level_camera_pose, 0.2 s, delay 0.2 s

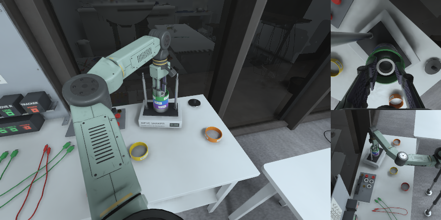R -24 415 604, 0 100 0, 65 0 76, 38. Base. Head -12 42. Camera 1354, 0 67 74, 100 0 0
R494604401500600500565500576038 B500500500 E500500

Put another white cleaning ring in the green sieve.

R494605401500600500565500576028
